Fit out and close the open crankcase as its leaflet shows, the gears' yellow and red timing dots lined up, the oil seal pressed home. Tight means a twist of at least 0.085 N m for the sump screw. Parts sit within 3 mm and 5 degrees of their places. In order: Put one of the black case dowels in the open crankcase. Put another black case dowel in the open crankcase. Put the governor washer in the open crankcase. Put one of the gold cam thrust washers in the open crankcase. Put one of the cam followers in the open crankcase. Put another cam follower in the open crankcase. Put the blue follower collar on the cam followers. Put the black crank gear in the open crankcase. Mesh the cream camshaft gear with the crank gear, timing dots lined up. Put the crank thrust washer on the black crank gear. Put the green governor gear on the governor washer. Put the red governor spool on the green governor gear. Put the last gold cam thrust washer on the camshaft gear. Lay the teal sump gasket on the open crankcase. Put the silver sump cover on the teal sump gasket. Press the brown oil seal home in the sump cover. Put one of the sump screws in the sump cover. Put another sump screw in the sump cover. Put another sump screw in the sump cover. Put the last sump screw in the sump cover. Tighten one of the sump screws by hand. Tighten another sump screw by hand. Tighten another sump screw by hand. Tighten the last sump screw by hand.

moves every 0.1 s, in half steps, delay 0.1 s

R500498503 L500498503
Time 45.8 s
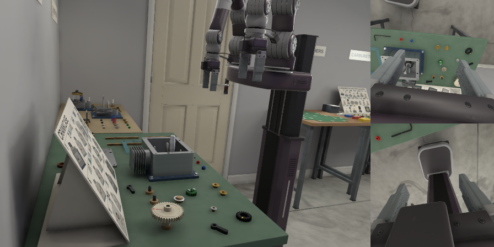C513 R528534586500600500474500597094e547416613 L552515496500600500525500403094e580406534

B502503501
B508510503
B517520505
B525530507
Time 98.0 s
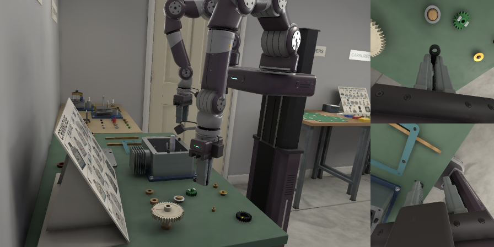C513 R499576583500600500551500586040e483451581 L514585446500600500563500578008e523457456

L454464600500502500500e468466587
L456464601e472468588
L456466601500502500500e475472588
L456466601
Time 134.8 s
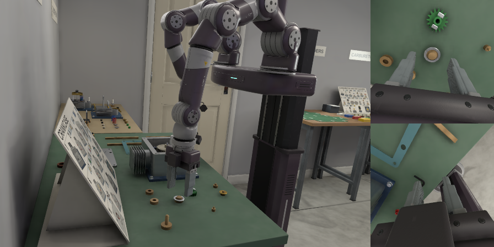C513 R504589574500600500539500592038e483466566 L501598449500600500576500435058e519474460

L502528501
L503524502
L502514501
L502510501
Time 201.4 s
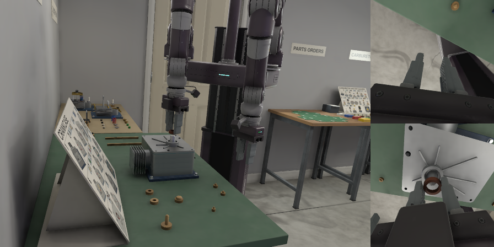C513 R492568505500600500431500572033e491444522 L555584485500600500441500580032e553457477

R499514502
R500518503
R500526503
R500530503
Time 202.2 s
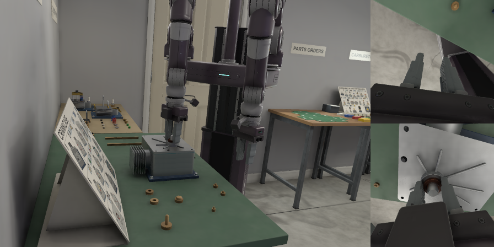C513 R492576505500600500431500572033e491451519 L555584485500600500441500580032e553457477

hold
R500506503502500501510
hold
hold
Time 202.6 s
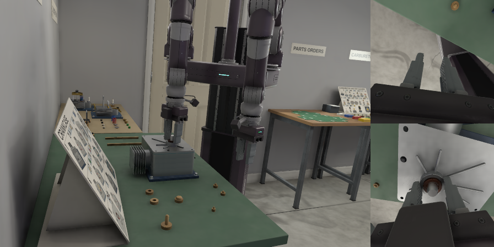C513 R492576505500600500431500572043e492451519 L555584485500600500441500580032e553457477

hold
R502504501
R502494501
R502486501
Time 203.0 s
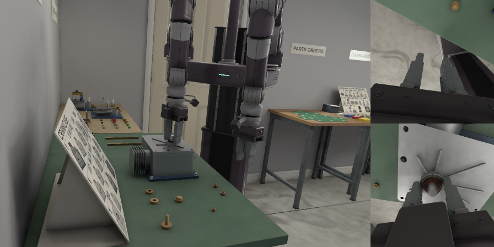C513 R492576505500600500431500572043e492451519 L555584485500600500441500580032e553457477

R500486503
hold
hold
R500498503
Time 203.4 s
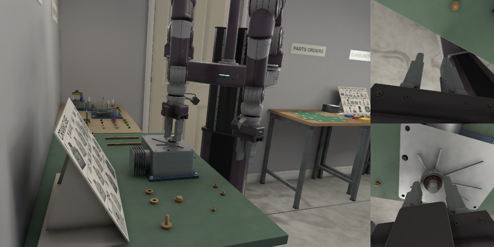C513 R492574505500600500431500572043e492449520 L555584485500600500440500580032e553457477

R500498503500500500483
hold
hold
hold
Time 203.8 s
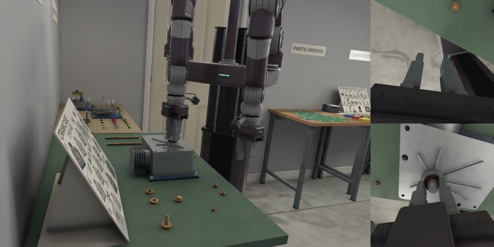C513 R492574505500600500431499572026e492449520 L555584485500600500441500580032e553457477

hold
hold
R499502502
R499506502
R500508503
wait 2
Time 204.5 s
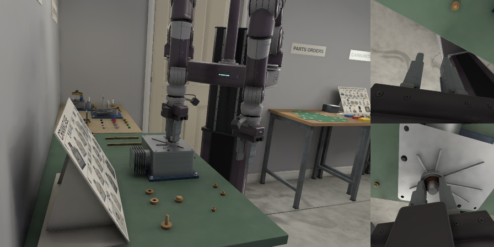C513 R492575505500600500431499572026e492450519 L555584485500600500441500580032e553457477

hold
R500506503
R500510503
R500514503
R500516503
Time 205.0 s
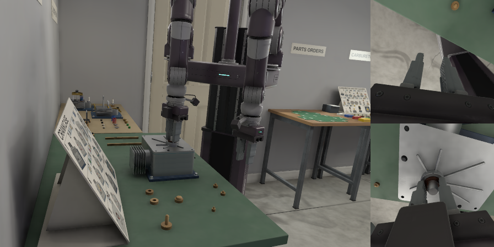C513 R492575505500600500431500572026e492450519 L555584485500600500441500580032e553457477

hold
hold
hold
R500496503
R499476504500498500503
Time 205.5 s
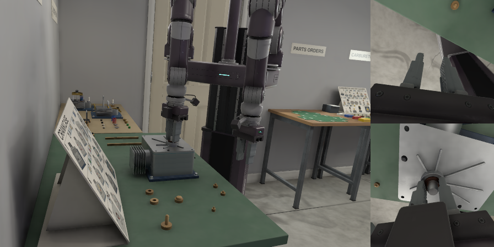C513 R492575505500600500431500572026e492450519 L555584485500600500441500580032e553457477

R491462509
R479464522
R457478540
R435494557500498500500e447492534 Le498500499
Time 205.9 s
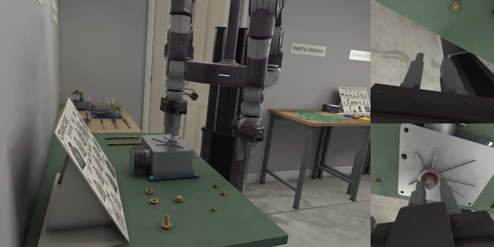C513 R489569508500600500430500572029e488443523 L555584485500600500440500580032e553457477

R423508568
R422514572501496498500
R420516571
R420518568500498500500
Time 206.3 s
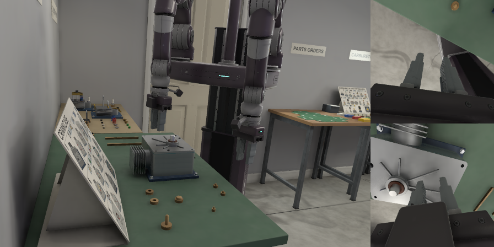C513 R474571520500600500429501571029e476444527 L555584485500600500440500580032e553457477

R420516571500498503500
R420516571500496503500e437518568
R419518570e429518555
R417520566502496501500e435520564
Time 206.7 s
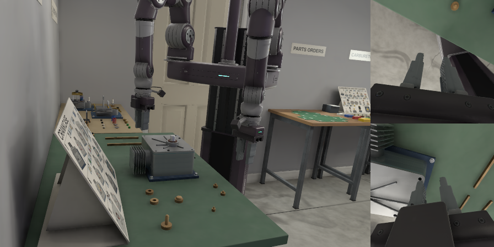C513 R457575536501600499428501569029e459448540 L555584485500600500440500580032e553457477

R417518566500496503500e447522572
R417518569
R417520569500498503500
R419520570502496501500
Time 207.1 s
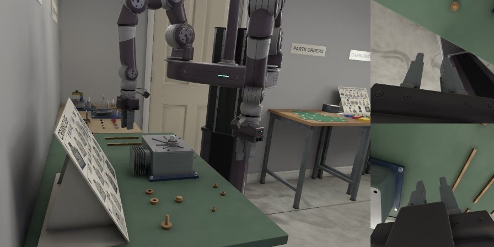C513 R437580553501600499426501567029e439454557 L555584485500600500440500580032e553457477

R414520569
R412518570500498503500
R413518571500496503500
R415520572
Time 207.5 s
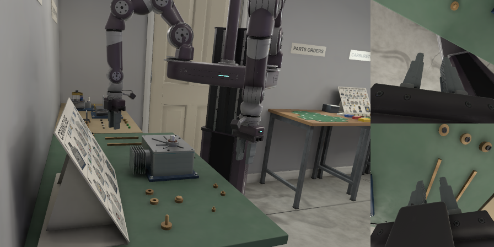C513 R419585568501600499424501565029e424459571 L555584485500600500441500580032e553457477

R413520571502498501500
R414520569502498501500
R418520567502498501500
R426518560499496502500
